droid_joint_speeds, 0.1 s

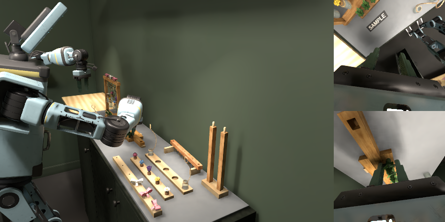R joints 77 21 -72 86 77 -79 -31, 491 -23 52, 0 36 -93, -100 0 0, 29. L joints 135 74 -110 122 -75 96 -3, 347 362 234, -1 -1 -100, -76 -65 2, 51. Torso joints 503. Base. Camera 45 -1235 602, 46 83 -31, 87 -49 1

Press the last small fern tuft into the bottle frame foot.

[0.07, 0.00, 0.04, 0.03, 0.05, -0.08, 0.04, 0.99, 0.01, 0.00, 0.00, 0.01, 0.00, 0.01, 0.01, 0.54, -0.001, 0.000, 0.000, 0.00]
